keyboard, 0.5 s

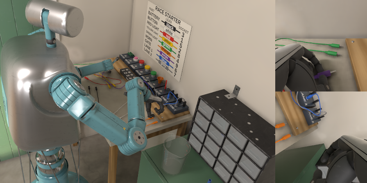R 175 860 1014, 26 91 -33, 79 0 61, 12, tips 18 28 107, 17 66 108, 6 44 75. L -128 995 1631, 33 80 49, 83 1 -56, 0, tips 18 -35 106, 20 -56 108, 7 -44 64. Base. Camera 994, 5 58 82, 100 -9 0

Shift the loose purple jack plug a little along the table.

L> d21 r44 s43 k4 e11 j4 x1 thumb -1 4 2 index -1 -4 3 middle 0 -1 -1
